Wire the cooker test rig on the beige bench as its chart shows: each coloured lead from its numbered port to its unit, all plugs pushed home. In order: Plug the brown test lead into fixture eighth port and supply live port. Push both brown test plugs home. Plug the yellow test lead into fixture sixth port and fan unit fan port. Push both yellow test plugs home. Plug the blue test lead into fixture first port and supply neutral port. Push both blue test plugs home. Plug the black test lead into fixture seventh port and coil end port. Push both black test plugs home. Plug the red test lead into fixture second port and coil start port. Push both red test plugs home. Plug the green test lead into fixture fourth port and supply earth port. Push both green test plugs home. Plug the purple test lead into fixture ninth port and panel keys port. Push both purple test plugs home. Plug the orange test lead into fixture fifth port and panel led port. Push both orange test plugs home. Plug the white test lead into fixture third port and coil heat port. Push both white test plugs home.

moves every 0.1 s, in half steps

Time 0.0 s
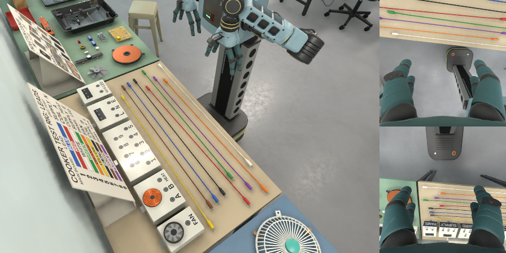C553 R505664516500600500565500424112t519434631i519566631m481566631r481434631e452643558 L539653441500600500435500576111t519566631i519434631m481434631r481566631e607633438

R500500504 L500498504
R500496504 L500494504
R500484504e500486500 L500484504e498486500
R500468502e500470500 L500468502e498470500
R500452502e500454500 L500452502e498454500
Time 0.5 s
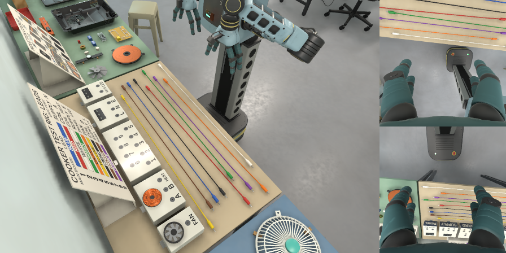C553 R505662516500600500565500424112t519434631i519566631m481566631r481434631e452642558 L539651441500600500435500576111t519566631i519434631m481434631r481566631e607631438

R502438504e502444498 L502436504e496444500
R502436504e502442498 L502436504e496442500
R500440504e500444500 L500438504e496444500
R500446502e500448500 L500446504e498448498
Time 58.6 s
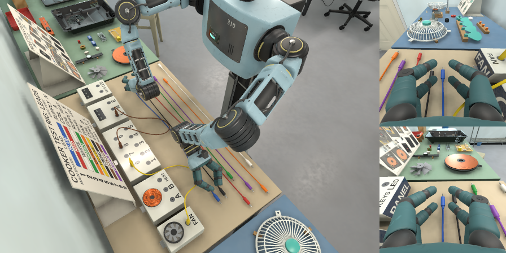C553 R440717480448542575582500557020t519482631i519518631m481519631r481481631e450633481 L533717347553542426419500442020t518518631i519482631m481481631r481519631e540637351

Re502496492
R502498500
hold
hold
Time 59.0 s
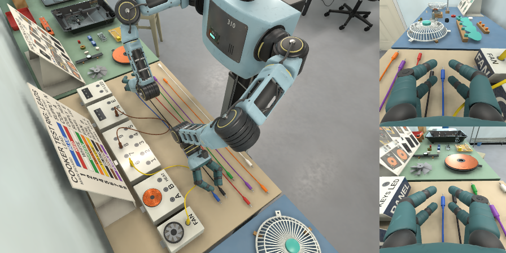C553 R440717480448542574582500557020t519482631i519518631m481519631r481481631e451632480 L533717347553542426419500442020t518518631i519482631m481481631r481519631e540637351

R504516498 L500516502500502500500
R506532496 L500532502
R504542498 L502542498
R500540502e510536498 L504540496
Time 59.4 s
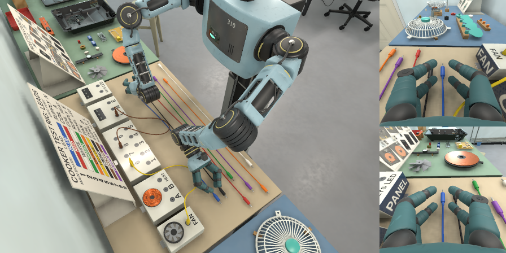C553 R441722479448542575582500557020t519482631i519518631m481519631r481481631e452635479 L533721346553542426418500442020t518518631i519482631m481481631r481519631e540640352

R496530510e504530514 L508530490
R492522516e500524522 L512520486
R490512522e496516526 L516512482
R488508524e494508530 L518508480
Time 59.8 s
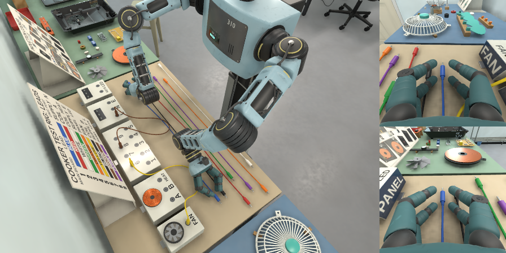C553 R439725482449542575582500557020t519482631i519518631m481519631r481481631e452639481 L535725344553542426418500442020t518518631i519482631m481481631r481519631e540642353

R486504524e494508530 L516504480
R486502522e494506528 L514502482
R490502516500500500500 L510500486
hold
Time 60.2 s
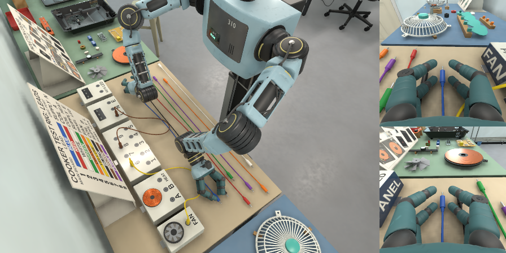C553 R437726484449542575582500557020t519482631i519518631m481518631r481482631e451640485 L537725341552542426418500442020t518518631i519482631m481482631r481519631e542641351

R498502506 L504500498
Rr500500501
Lr500499500
hold
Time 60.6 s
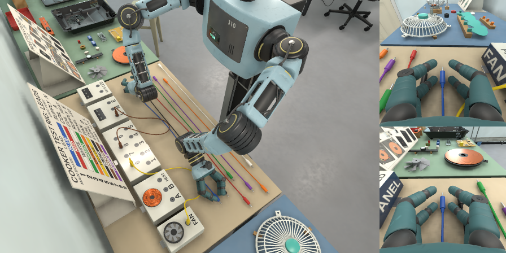C553 R437725485449542575582500557020t519482631i519518631m481518631r481482631e451640486 L537725341552542426418500442020t518518631i519482631m481482631r481519631e542641351

Rt500502501i500497500m500499501r500502501 Lt500498500i500502500m500502500r500498500
Rt500504500i500495500m500496500r500505500 Lt500495500i500505500m500504500r500495500
Rt500505500i500495500r500505500
Rt500506500i500495500m500495500r500506500 Lt500495500i500505500m500504500r500495500
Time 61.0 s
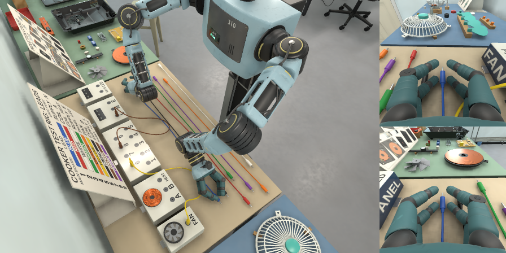C553 R437725485448542575582500557012t519486631i519514631m481516631r481484632e451640486 L537725341552542426418500442011t518514631i519486631m481484631r481515631e542641351

Rt500505500i500495500m500495500r500506499 Lt500495500i500505500m500505500r500495500
Rt500505500i500495500m500495500r500507499 Lt500495500i500505500r500495500
Rt500505500i500495500m500494500r500507499 Lt500495500i500505500m500505500r500495500
Rt500505500i500495500m500497500r500504500 Lt500495500i500505500m500501500r500499500
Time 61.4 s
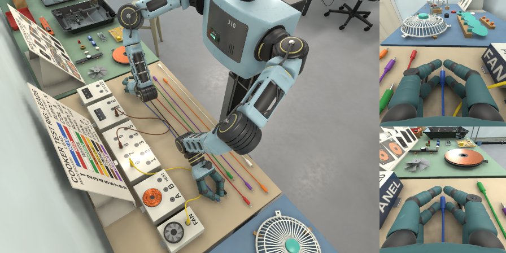C553 R437725485449542575582500557000t519492631i519508631m481513632r481488632e451640486 L537725341552542426418500442000t518508631i519492631m481487632r481513632e542641351

Rt500501500i500499500m500498499r500503499 Lt500495500i500505500m500500499
Rt500502499i500495498m500493497r500508497 Lt500495500i500505500m500500499
Rt500503498i500494497m500492497 Lt500494500i500506500
R500500502t500503498i500495497m500492497r500508497 L500496502i500507499
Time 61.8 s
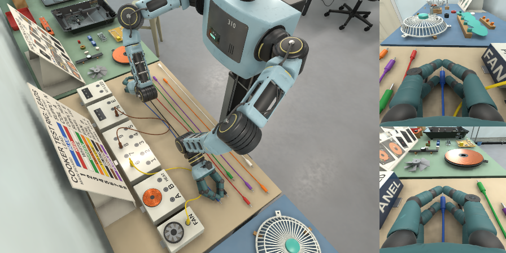C553 R437725485448542575582500557000t519493631i519506631m481512631r481488632e451640486 L537725341552542426418500442000t518505633i519493633m481487631r481513632e542641351

R502494500 L500490502t500495498i500508497m500505499r500493498
R502484500r500508497 L498480504t500493496i500511495m500509498r500490497
R504472498 L498470504r500490497
R504464498 L500464504i500511495
